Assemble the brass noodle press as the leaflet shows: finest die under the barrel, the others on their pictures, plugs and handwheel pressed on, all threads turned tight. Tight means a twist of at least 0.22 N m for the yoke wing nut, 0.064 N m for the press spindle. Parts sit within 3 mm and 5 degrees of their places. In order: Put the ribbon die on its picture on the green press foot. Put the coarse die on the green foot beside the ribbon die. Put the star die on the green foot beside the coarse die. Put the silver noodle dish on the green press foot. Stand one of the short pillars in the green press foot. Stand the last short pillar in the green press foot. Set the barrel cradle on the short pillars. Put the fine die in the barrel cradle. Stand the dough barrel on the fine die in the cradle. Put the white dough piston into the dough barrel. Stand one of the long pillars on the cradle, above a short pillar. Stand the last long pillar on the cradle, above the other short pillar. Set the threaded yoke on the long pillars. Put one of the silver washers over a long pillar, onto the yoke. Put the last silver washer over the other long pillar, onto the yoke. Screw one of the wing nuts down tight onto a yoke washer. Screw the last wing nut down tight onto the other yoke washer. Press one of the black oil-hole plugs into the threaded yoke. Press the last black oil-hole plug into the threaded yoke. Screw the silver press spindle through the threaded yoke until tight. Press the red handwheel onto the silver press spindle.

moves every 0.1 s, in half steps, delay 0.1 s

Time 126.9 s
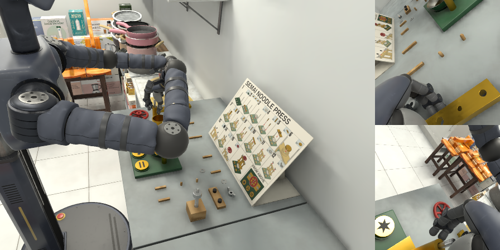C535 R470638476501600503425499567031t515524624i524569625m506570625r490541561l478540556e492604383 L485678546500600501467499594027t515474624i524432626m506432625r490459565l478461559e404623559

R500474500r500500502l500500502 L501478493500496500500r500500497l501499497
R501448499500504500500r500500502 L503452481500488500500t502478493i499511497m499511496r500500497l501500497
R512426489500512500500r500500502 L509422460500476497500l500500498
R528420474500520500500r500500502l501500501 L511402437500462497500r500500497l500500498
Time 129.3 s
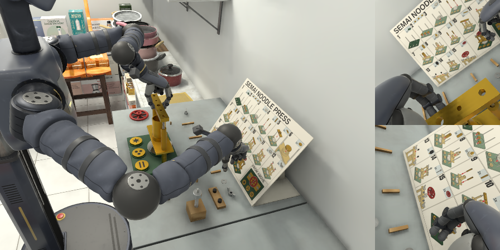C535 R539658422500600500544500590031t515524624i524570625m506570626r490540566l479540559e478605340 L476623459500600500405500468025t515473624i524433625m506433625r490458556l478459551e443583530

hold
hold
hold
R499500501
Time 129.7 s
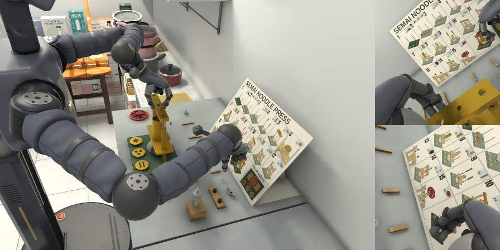C535 R539658421500600500544500590031t515524624i524570625m506570626r490540566l479540559e478605339 L476623458500600500405500468025t515473624i524433625m506433625r490458556l478459551e443583530

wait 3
Rt500499501i499502501m500499499
R497498500t500491502i498511502m500491494
Rt500479502i496523502m499478478
Rt500471499i495528499m500477462
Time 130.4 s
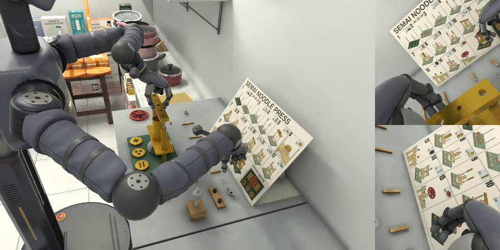C535 R539658421500600500544500590037t515518626i522577627m505563621r490540566l479540559e478605339 L476623458500600500405500468025t515473624i524433625m506433625r490458556l478459551e443583530

Rt500474497i494523496m502487463
Ri495513496m501497476
Rm500498490 Lt500478493i499512497m500511497r500499500
Rm500499494
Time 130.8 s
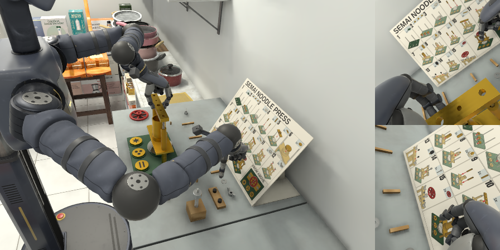C535 R539658421500600500544500590070t515489623i516605624m506545579r490540566l479540559e478605339 L476623458500600500405500468025t515473624i524433625m506433625r490458556l478459551e443583530

hold
hold
hold
hold
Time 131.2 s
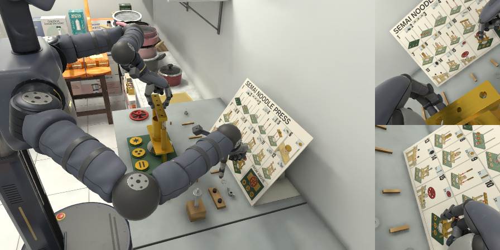C535 R539658421500600500544500590071t515488623i515606623m506544575r490540566l479540559e478605339 L476623458500600500405500468025t514473624i524434626m506433626r490457556l478459551e443583530

Lt503478493i498511496m500512495
hold
hold
hold
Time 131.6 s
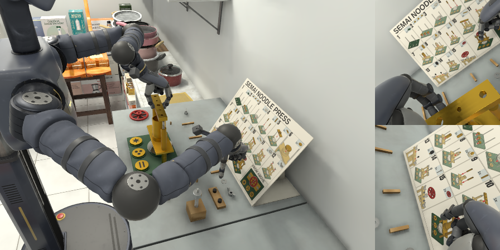C535 R539658421500600500544500590071t515488623i515606623m506544575r490540566l479540559e478605339 L476623458500600500405500468025t514473624i524434625m507433626r490457556l478459551e443583530

hold
hold
hold
Lt504478493
hold
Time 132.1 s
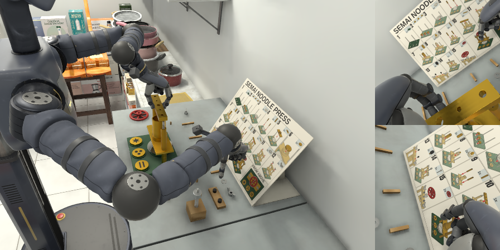C535 R539658421500600500544500590071t515488623i515606623m506544575r490540566l479540559e478605339 L476623458500600500405500468025t514473624i524434625m507433626r490457556l478459551e443583530

hold
hold
hold
hold
hold
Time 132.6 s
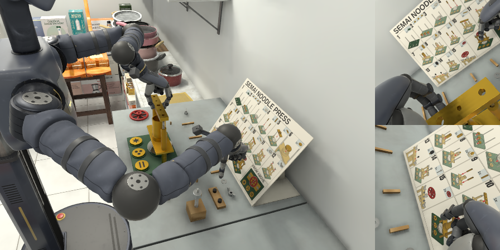C535 R539658421500600500544500590071t515488623i515606623m506544575r490540566l479540559e478605339 L476623458500600500405500468025t516473624i524433625m507433625r490457556l478459551e443583530

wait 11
L499498499503500500500
L500502500508500500500e504484490
L500504500510500501500e504476487
L499504499e501478493
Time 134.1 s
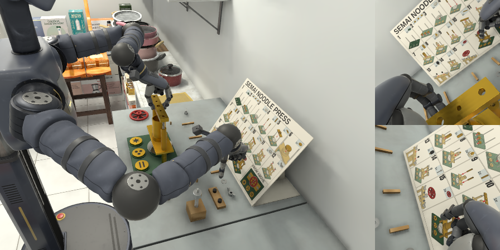C535 R539658421500600500544500590071t515488623i515606623m506544575r490540566l479540559e478605339 L476624459500600503405501468025t516473624i524433625m507433625r490457556l478459551e443582529

L499506499e499484499
L499508499e497482500
L497504500e497486500
Le499492499
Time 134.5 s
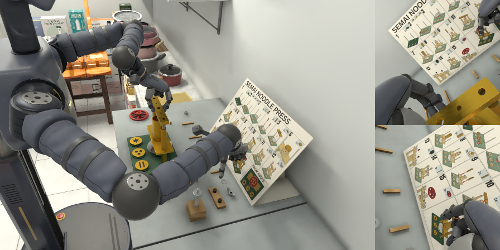C535 R539658421500600500544500590071t515488623i515606623m506544575r490540566l479540559e478605339 L476626458499600505405501468025t516473624i524433625m507433625r490457556l478459551e443578528

L500496500
L500496500
Lt501478493i499510497m499512495
hold
Ri500498501
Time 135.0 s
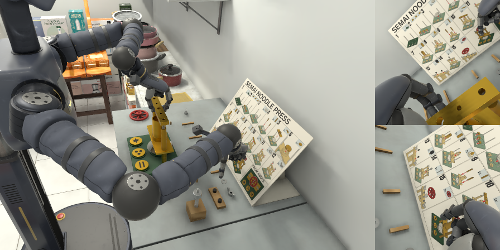C535 R539658421500600500544500590071t515488623i515606623m506544575r490540566l479540559e478605339 L476627458499600505405501468025t516473624i524433625m507433625r490457556l478459551e443578529

Rt500508501i500485502 L497506500
R500498500t501511501i500482498 L497522500501502499500
Rt501513500 L499528501
Rt500511496i500489485 L500522500
